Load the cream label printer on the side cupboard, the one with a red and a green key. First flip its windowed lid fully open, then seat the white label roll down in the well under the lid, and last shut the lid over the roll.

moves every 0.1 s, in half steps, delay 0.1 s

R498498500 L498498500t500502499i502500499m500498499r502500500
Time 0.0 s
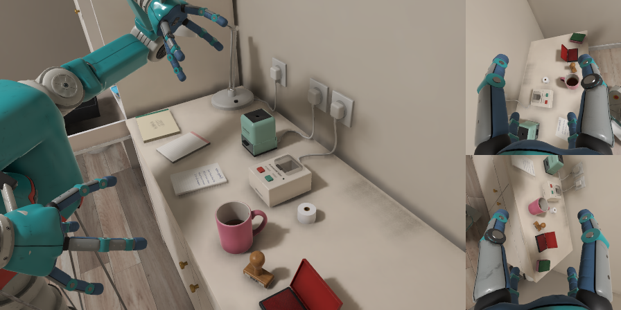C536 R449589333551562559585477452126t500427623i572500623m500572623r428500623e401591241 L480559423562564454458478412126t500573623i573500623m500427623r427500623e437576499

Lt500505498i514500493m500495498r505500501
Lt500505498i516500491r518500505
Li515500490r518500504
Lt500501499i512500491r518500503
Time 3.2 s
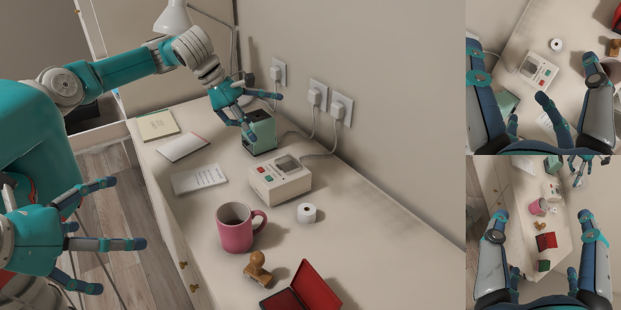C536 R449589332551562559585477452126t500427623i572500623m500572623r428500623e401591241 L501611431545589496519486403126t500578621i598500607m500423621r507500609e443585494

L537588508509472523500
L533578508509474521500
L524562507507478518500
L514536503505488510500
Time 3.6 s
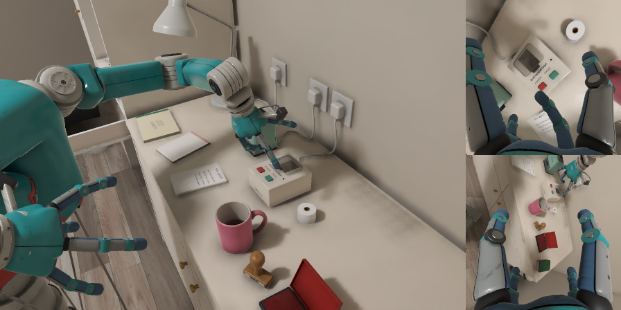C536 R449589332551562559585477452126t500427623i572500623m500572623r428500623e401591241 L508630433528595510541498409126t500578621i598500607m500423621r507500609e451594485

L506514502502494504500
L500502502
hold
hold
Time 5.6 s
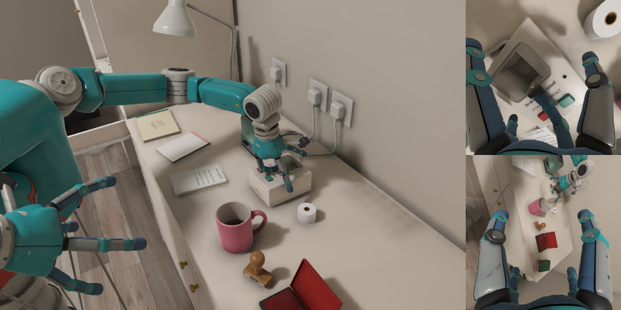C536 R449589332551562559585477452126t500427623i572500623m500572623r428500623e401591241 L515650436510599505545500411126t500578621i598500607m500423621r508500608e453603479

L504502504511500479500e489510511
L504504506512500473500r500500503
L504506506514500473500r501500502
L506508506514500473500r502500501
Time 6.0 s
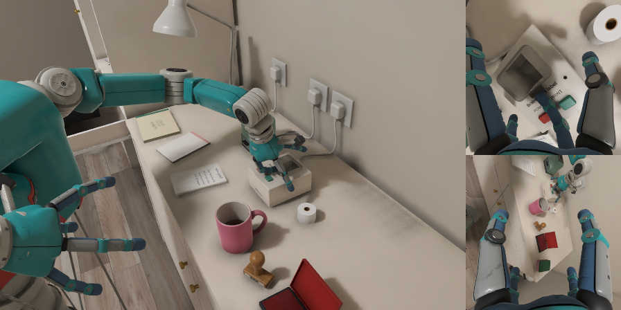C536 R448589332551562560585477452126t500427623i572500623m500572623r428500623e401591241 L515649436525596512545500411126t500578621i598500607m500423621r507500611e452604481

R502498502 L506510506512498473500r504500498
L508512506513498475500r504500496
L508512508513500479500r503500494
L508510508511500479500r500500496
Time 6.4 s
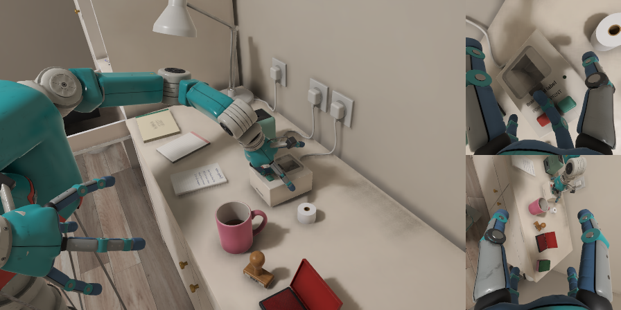C536 R448589332551562560585477452126t500427623i572500623m500572623r428500623e401591241 L516649436542589521545500411126t500578621i598500607m500423621r511500609e450605483

L506508508511498481500r497500498
L502506506509500483500r491500506
L502506504507500488500r488500511
Lr488500511
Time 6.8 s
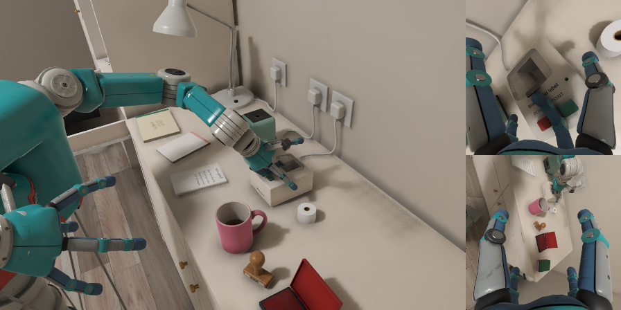C536 R449589332551562560585477452126t500427623i572500623m500572623r428500623e401591241 L517649437552582526545500411126t500578621i598500607m500423621r512500603e449606483

L500512504504500496500r487500511
Lr487500511
Lr487500510
Lr486500510
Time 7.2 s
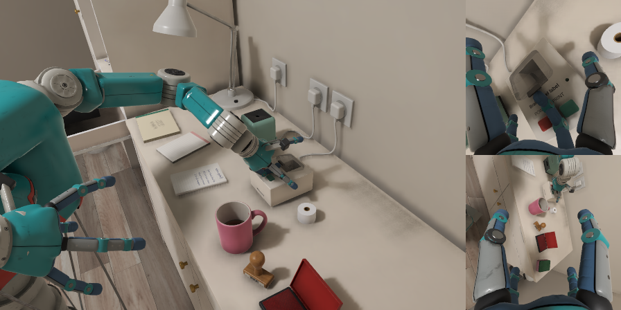C536 R448589332551562560585477452126t500427623i572500623m500572623r428500623e401591241 L517648437555579527545500411126t500578621i598500607m500423621r510500607e449606483

Lr486500510
hold
hold
L502498504498498504500
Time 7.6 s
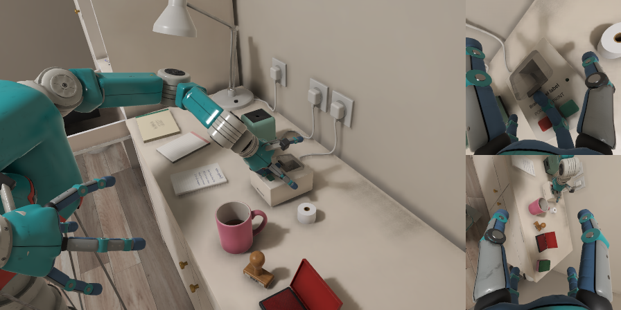C536 R448589332551562560585477452126t500427623i572500623m500572623r428500623e401591241 L517648437555579527545500411126t500578621i598500607m500423621r510500607e449606483

L508486506497498510500
L515484509493498514500r488500509
L519486513491500517500r494500505
L521478513495500510500r504500499
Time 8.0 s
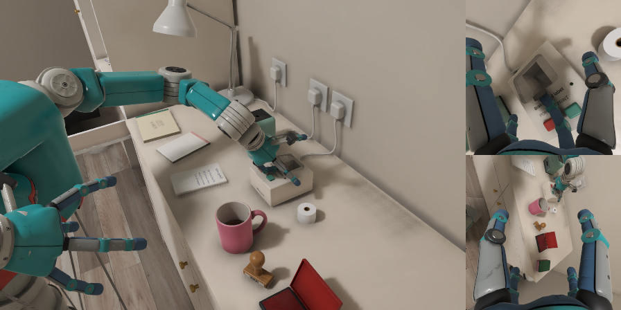C536 R449589332551562559585477452126t500427623i572500623m500572623r428500623e401591241 L520646438547585524546500411126t500578621i598500607m500423621r498500616e450604483

L521468511r508500496
L525462513
L529468516
L531476518
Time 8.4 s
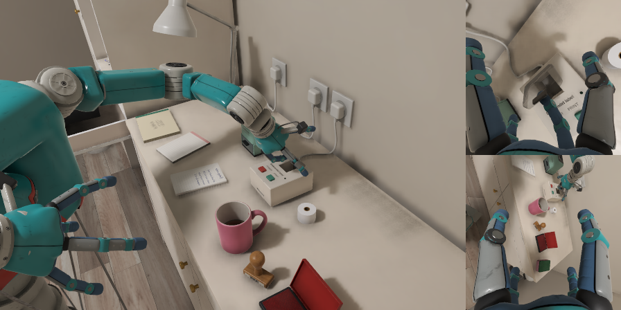C536 R449589332551562559585477452126t500427623i572500623m500572623r428500623e401591241 L524641441544587523546500411126t500578621i598500607m500423621r504500614e452600482

L529486518
L525492515
L519496509
L510498505
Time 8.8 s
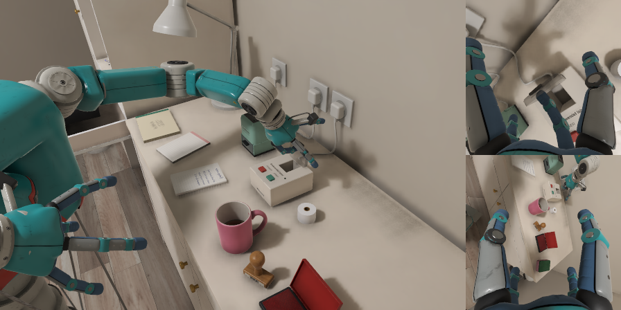C536 R449589333551562559585477452126t500427623i572500623m500572623r428500623e401591241 L531638444544587523546500411126t500578621i598500607m500423621r505500613e454598481

L502496502
L490496497498500502500
L479494491496500506500
L469484486
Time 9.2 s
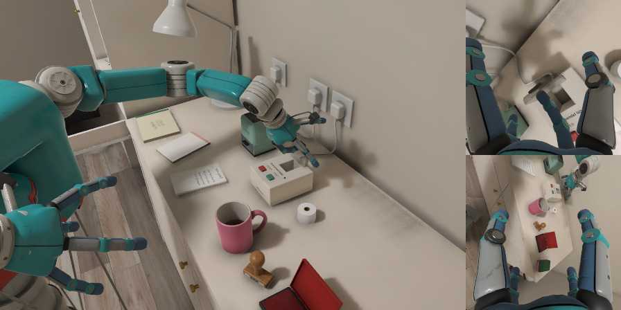C536 R449589333551562559585477452126t500427623i572500623m500572623r428500623e401591241 L530638444543587522546500411126t500578621i598500607m500423621r505500613e454598481

L463470482
L465464484
L471466486
L483478491
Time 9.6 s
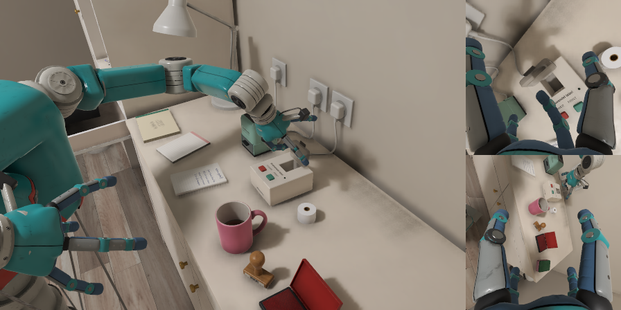C536 R449589333551562559585477452126t500427623i572500623m500572623r428500623e401591241 L524632441542588521546500411126t500578621i598500607m500423621r506500613e453596482

hold
hold
hold
Lt500489503m500503500r507500492
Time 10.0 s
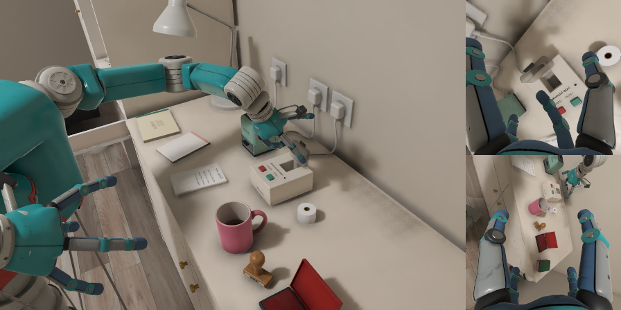C536 R449589333551562559585477452126t500427623i572500623m500572623r428500623e401591241 L522631440542588521546500411126t500578621i598500607m500423621r506500613e453595483

Lt500477507m500513505r511500489
Lt500478506m500518506r510500489
Lt500482503m500518505r506500491
Lt500488500m500514503r503500493
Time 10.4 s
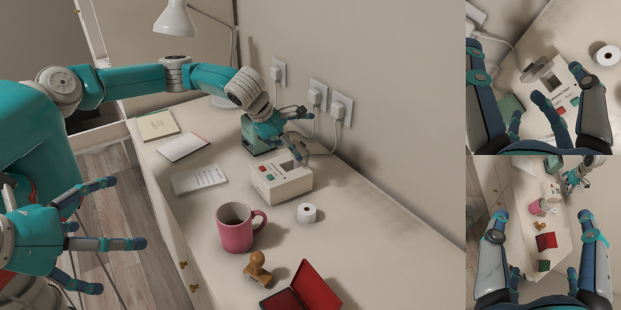C536 R449589333551562559585477452126t500427623i572500623m500572623r428500623e401591241 L522631440542588521546500411107t500556627i598500607m500436626r515500602e453595483

Lt500490499m500510501r502500494
Lt500490498m500508500r501500494
Lt500490496m500506499r501500494
Lt500493497m500506499r501500494
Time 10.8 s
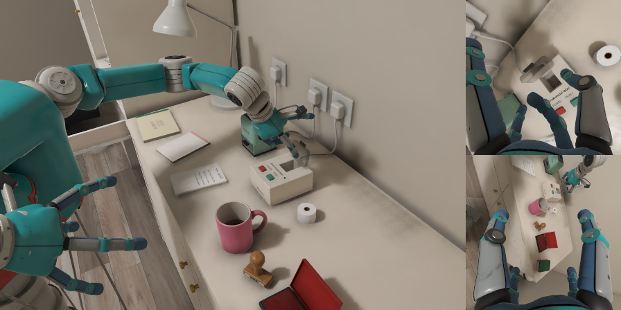C536 R449589333551562559585477452126t500427623i572500623m500572623r428500623e401591241 L522631440542588521546500411080t500542626i598500607m500449627r518500594e453595483

Lm500506499r500500494
Lm500506499r500500495
Lm500506498r500500494
L500498498500502500500m500505498r500500494
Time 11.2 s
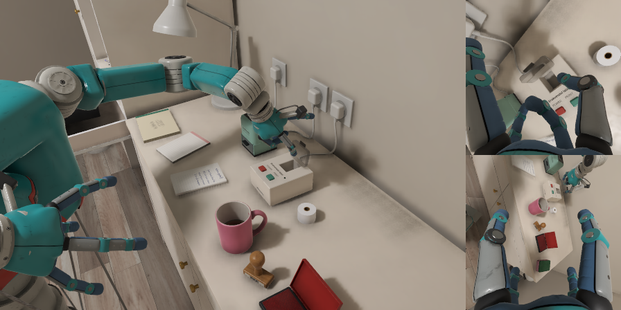C536 R449589333551562559585477452126t500427623i572500623m500572623r428500623e401591241 L522631440542588521546500411067t500537623i598500607m500456626r518500587e453595483

L501498490500510504500m500505498r499500495
L505498482500522508500m500504498r499500495
L508498471503534512500
L512498463503542514500
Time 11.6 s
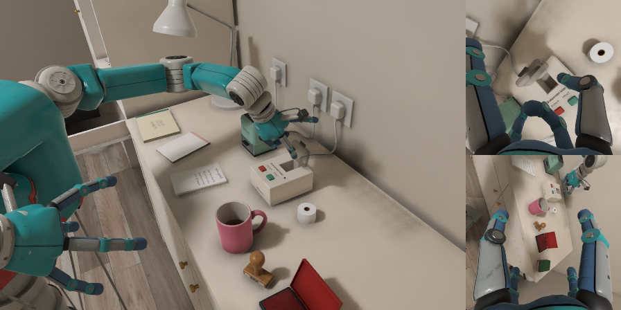C536 R449589333551562559585477452126t500427623i572500623m500572623r428500623e401591241 L523631437540590517535502406061t500537623i598500607m500463623r517500580e454595482

L513498457503546514500
L513498457503546514500
L513498457503548516500
L513498457503548516500
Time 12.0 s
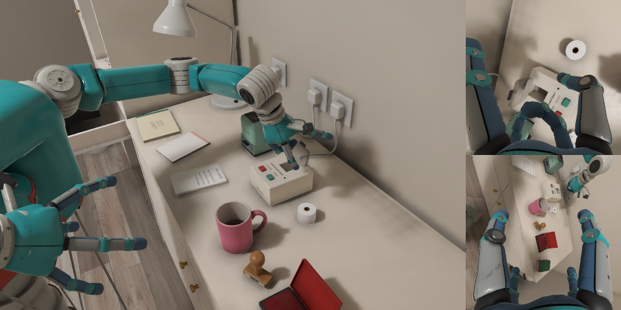C536 R449589333551562559585477452126t500427623i572500623m500572623r428500623e401591241 L526632427534594507501507400060t500537623i598500607m500463623r517500579e458594476

L513500457503548516500
L513502457503548516500
L514506459503548516500
L514512461503548516500
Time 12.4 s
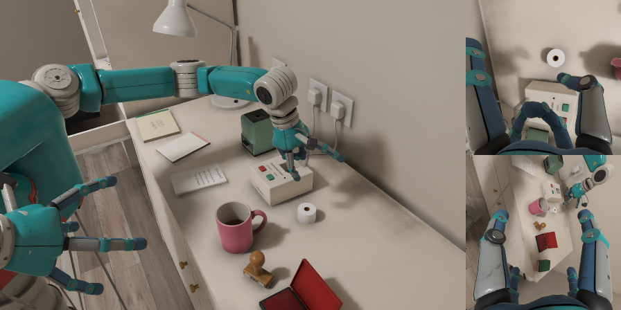C536 R449589333551562559585477452126t500427623i572500623m500572623r428500623e401591241 L529632418523597499465507407060t500537623i598500607m500463623r517500579e463593468

L514520463503548516500
L512530465503548516500
L508538473501542512500
L505542482501534510500
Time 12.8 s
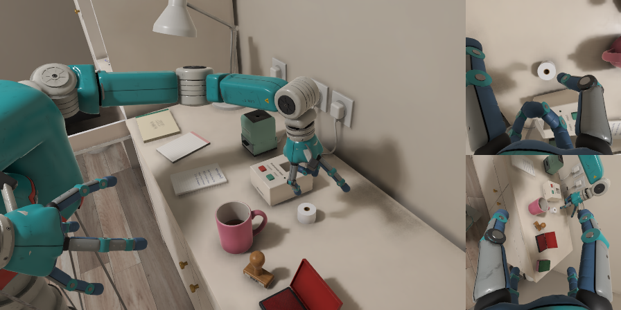C536 R449589332551562559585477452126t500427623i572500623m500572623r428500623e401591241 L532639410509599495434502425060t500537623i598500607m500463623r517500579e468593457

L501530490502522506500
L500514494502510502500
hold
hold
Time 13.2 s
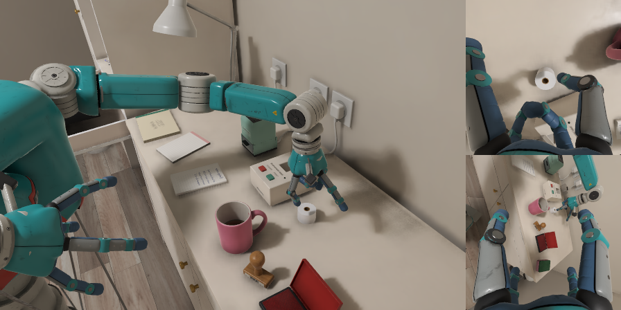C536 R449589332551562559585477452126t500427623i572500623m500572623r428500623e401591241 L532645407505600495424500435060t500537623i598500607m500463623r517500579e470595451

hold
L498516500
L496534500
L494542500
L496538500
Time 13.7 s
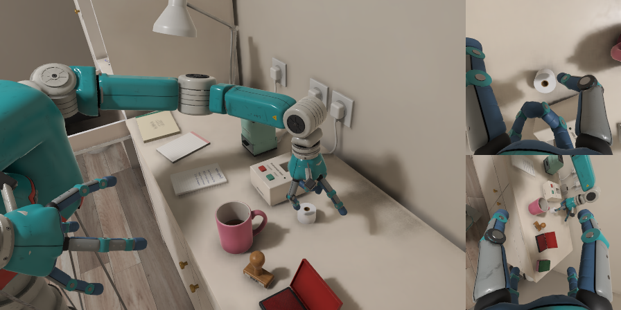C536 R449589333551562559585477452126t500427623i572500623m500572623r428500623e401591241 L532649407505600495424500435060t500537623i598500607m500463623r517500579e469597451

L498536500
L500530500e495522490
L498518500
hold
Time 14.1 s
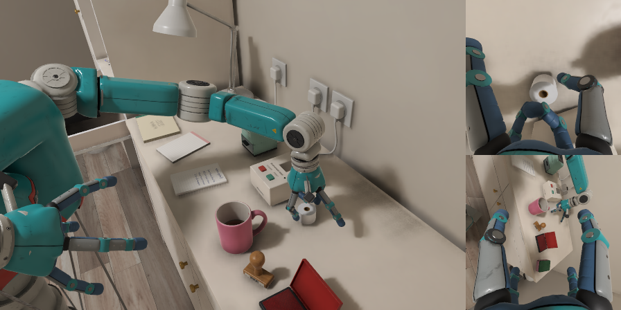C536 R449589332551562559585477452126t500427623i572500623m500572623r428500623e401591241 L532657407505600495424500435060t500537623i598500607m500463623r517500579e468601450

hold
hold
hold
Lt500491500m500508500
Lt500488500m500510500
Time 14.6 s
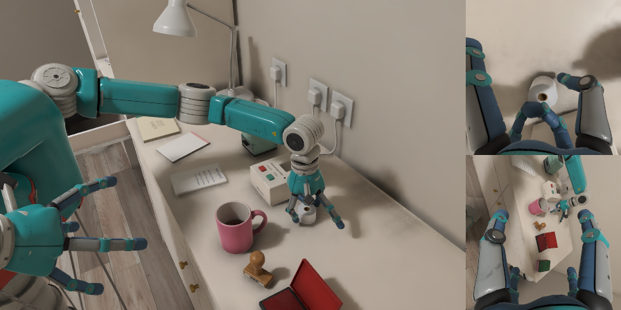C536 R449589333551562559585477452126t500427623i572500623m500572623r428500623e401591241 L532658407505600495424500435060t500536623i598500607m500464623r517500579e468602449

Lm500510500
hold
Lt500498500m500504500
Lt500497500m500507500
Lt500496500m500509499
Lt500495499m500512498
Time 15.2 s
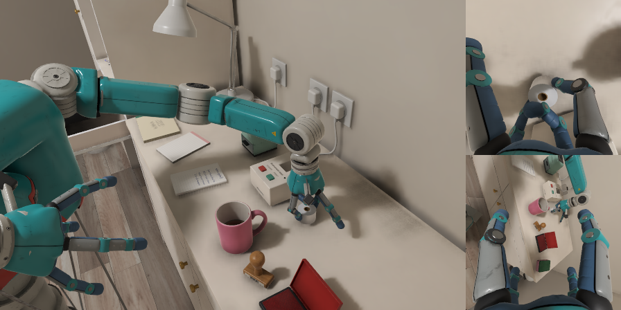C536 R449589333551562559585477452126t500427623i572500623m500572623r428500623e401591241 L532658407505600495424501435040t500526624i598500607m500472624r517500579e468602449

Lt500493498m500512496
Lt500492496m500512495
Lt500491495m500510496
hold
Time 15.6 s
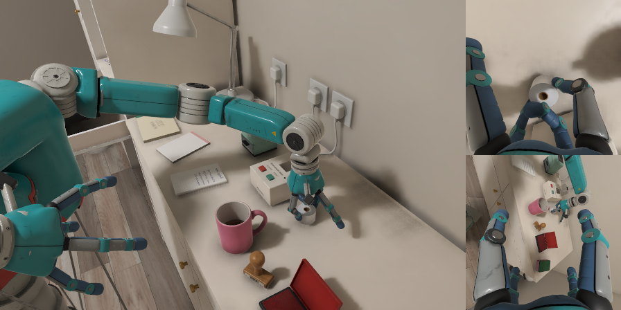C536 R449589333551562559585477452126t500427623i572500623m500572623r428500623e401591241 L532658407505600495424501435039t500526624i598500607m500475624r517500579e468602450

L500496500498502500500
L502490492492504496500
L503484484485506491500
L505482480479508487500
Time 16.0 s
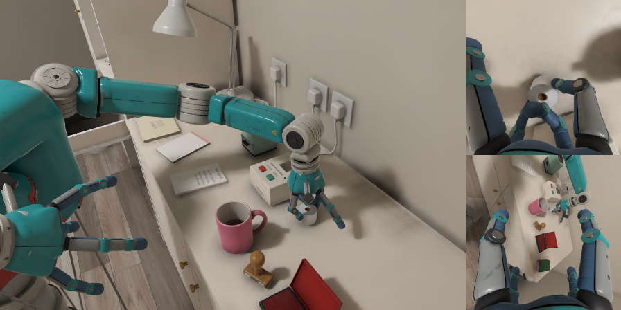C536 R449589332551562559585477452126t500427623i572500623m500572623r428500623e401591241 L532657406507599491423499436039t500525622i598500607m500473624r517500579e468602450

L507486478475510483500
L508490473473512482500
L508492471471512482500
L508494469471512480500
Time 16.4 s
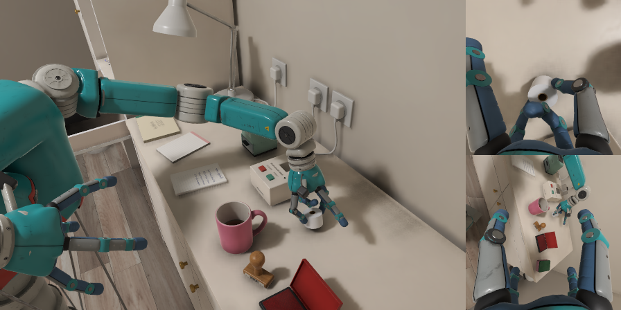C536 R449589333551562560585477452126t500427623i572500623m500572623r428500623e401591241 L534655400517594472418498443039t500525622i598500607m500473624r517500579e466605455

L508496471471512480500
L506498472471512482500
L506500474475510483500
L507502478479508485500
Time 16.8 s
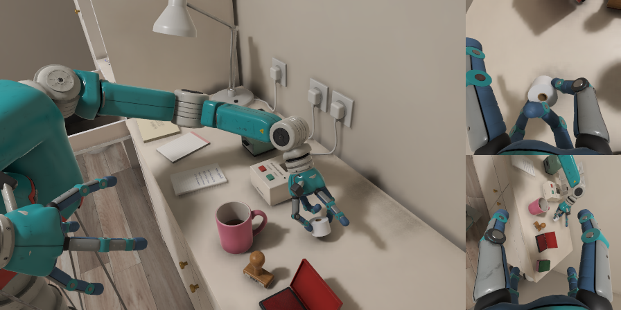C536 R449589333551562559585477452126t500427623i572500623m500572623r428500623e401591241 L536654393526583451413498451039t500525622i598500607m500473624r517500579e462610459

L507502480481508487500
L505504478483508491500
L505504480488506493500
L502504492494502494500
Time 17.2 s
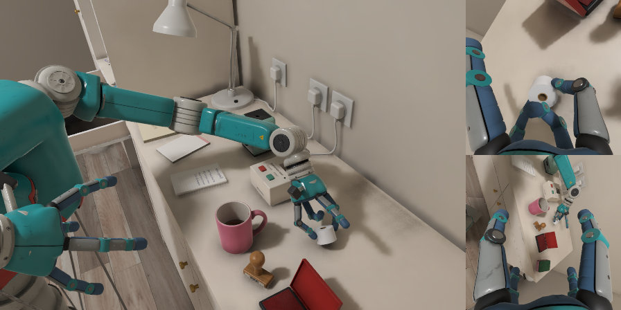C536 R449589333551562559585477452126t500427623i572500623m500572623r428500623e401591241 L538656388529574439410499456039t500525622i598500607m500473624r517500579e460615458

L496502504
L493500514
L491502517504500502500
L491504517508500506500
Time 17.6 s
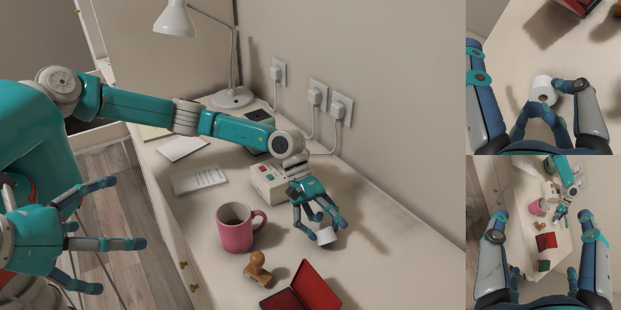C536 R449589333551562559585477452126t500427623i572500623m500572623r428500623e401591241 L538656389530572437410500457039t500525622i598500607m500473624r517500579e459616458

L491506515512500505500
L493506512514500507500
L495506510514500507500
L496502504510500505500
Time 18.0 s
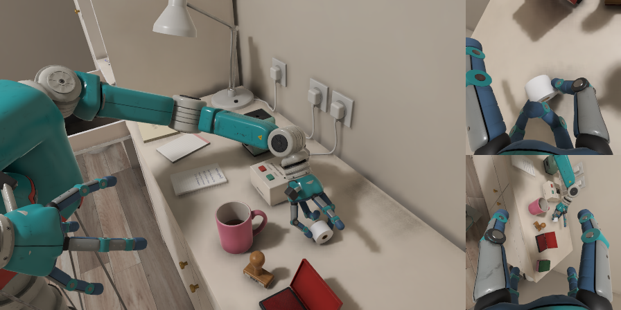C536 R449589333551562559585477452126t500427623i572500623m500572623r428500623e401591241 L536658392526579444410500457039t500525622i598500607m500473624r517500579e459615460

L498498502504500502500
hold
hold
Lt500506500m500494500
Lt500510500m500489500
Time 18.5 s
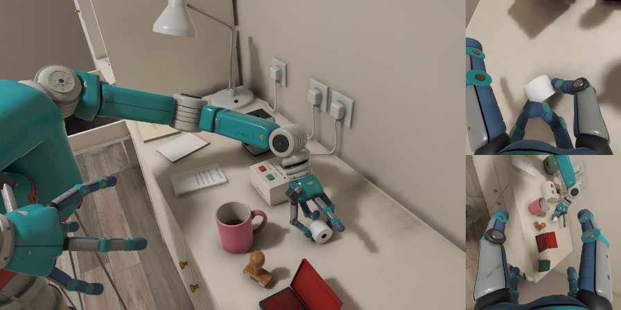C536 R449589332551562559585477452126t500427623i572500623m500572623r428500623e401591241 L536658393525581447410500457039t500525622i598500607m500473624r517500579e460613459

Lt500513500
Lt500506501m500494500
Lt500499501m500501500
Lm500503499
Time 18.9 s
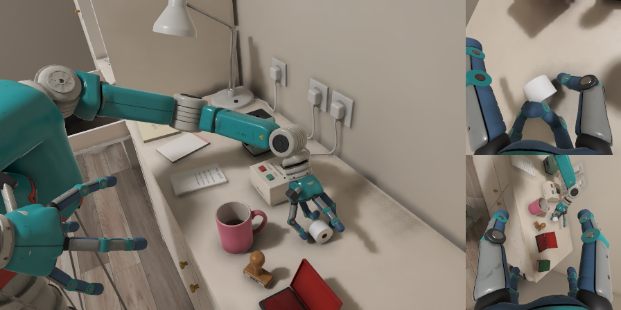C536 R449589333551562559585477452126t500427623i572500623m500572623r428500623e401591241 L536659393525581447410500457060t500536623i598500607m500463624r517500579e460613459

hold
hold
hold
L500480492504486502500
L499464486508470506500
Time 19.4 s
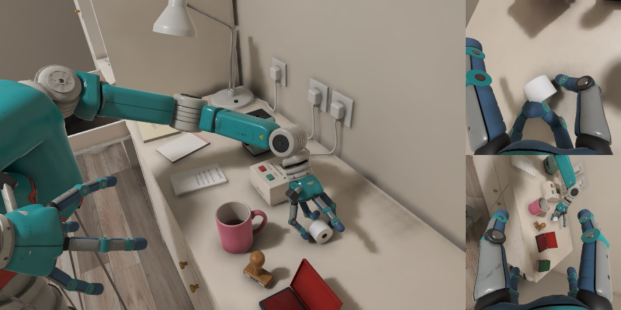C536 R449589333551562559585477452126t500427623i572500623m500572623r428500623e401591241 L536658393525581447410500457054t500533623i598500607m500466623r517500579e460613459

L499466486508462506500
L500480492506456506500
L500488496506448508500e505502486
L498492496507438510500
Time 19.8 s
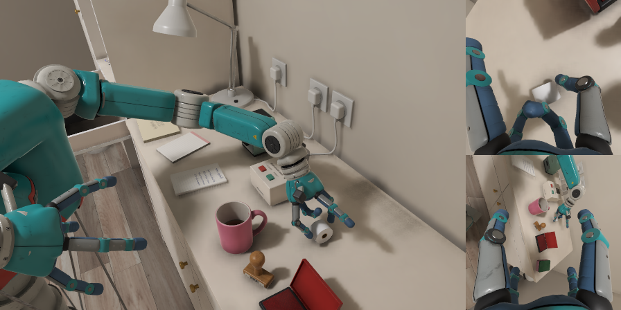C536 R449589333551562559585477452126t500427623i572500623m500572623r428500623e401591241 L536653390535585460424500435054t500533623i598500607m500466623r517500579e462610459

L498496496507432512500
L498498498505430512500
L500500498503428512500
L500502498503428512500
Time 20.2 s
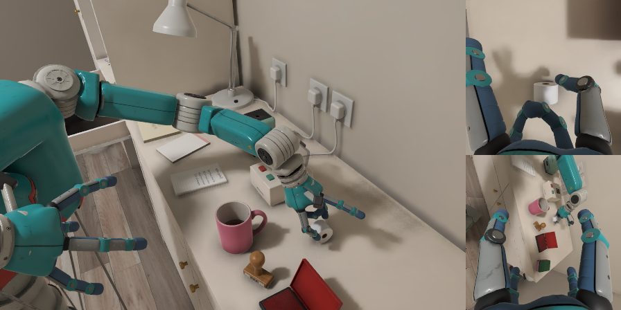C536 R449589333551562559585477452126t500427623i572500623m500572623r428500623e401591241 L536653390542589483464499407054t500533623i598500607m500466623r517500579e464611452

L500500498501428510500
L498500498501428510500
L498502498500436508500
L500500498500448506500
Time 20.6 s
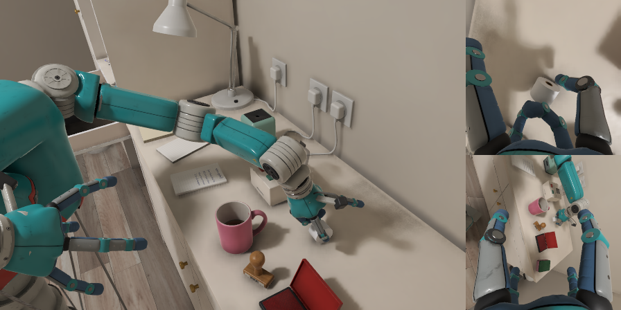C536 R449589333551562559585477452126t500427623i572500623m500572623r428500623e401591241 L536654391537593506517499402054t500533623i598500607m500466623r517500579e467610440

L500498500500468504500e502500466
L500498500498486502500
hold
L498496502500498500500
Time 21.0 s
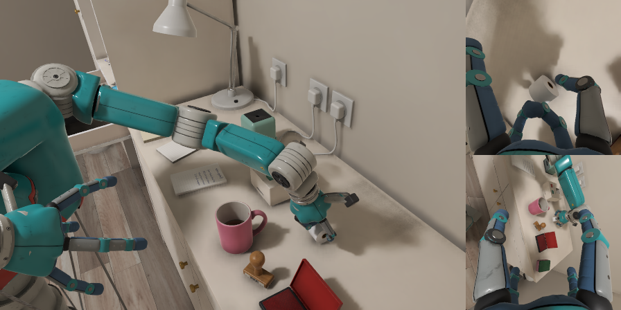C536 R449589332551562559585477452126t500427623i572500623m500572623r428500623e401591241 L536654390531594515543500410054t500533623i598500607m500466623r517500579e468609433

L498496500
hold
hold
Lt500491500m500509500
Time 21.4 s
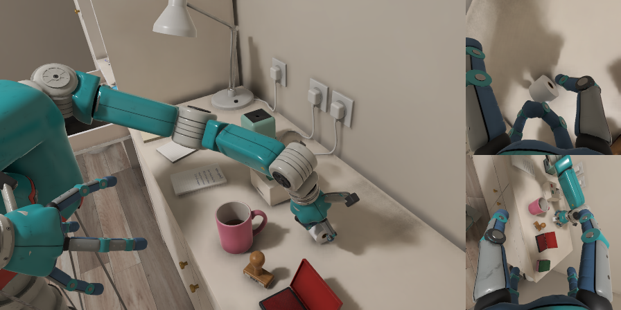C536 R449589332551562559585477452126t500427623i572500623m500572623r428500623e401591241 L536654390531594515543500410054t500533623i598500607m500466623r517500579e468609433

Lt500484500m500508501
Lt500485500m500508501
Lm500509500
Lm500510499
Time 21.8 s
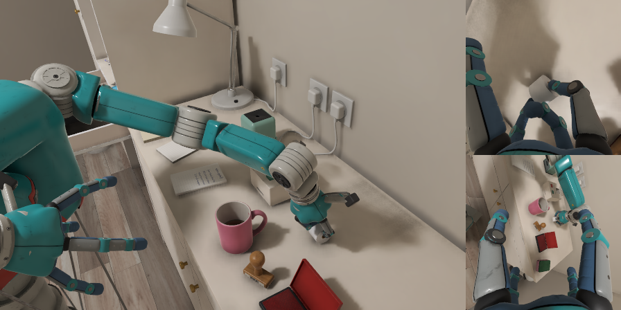C536 R449589332551562559585477452126t500427623i572500623m500572623r428500623e401591241 L536654390531594515543500410031t500518623i598500607m500474624r517500579e468609433

Lm500509499
Lt500498499m500512498
Lt500496498m500512497
Lt500494497
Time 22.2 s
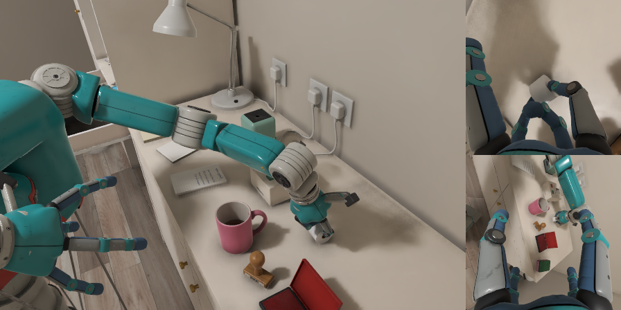C536 R449589333551562559585477452126t500427623i572500623m500572623r428500623e401591241 L536654390531594515543500410026t500519624i598500607m500479625r517500579e468609433

Lt500491496m500510496
Lt500489495
Lt500488494
L498494500
L498476504
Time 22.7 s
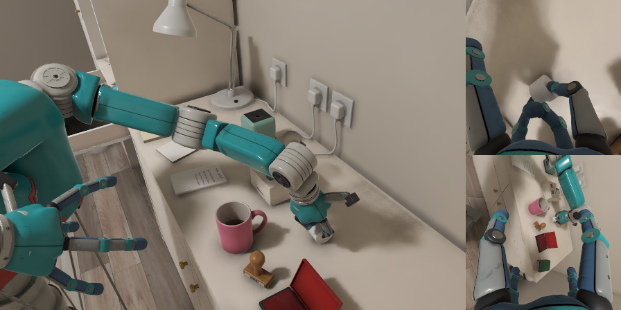C536 R449589332551562559585477452126t500427623i572500623m500572623r428500623e401591241 L536654390531594515543500410025t500517623i598500607m500479625r517500579e468609433

L496452508
L495428510
L493414516e514454527
L488416537
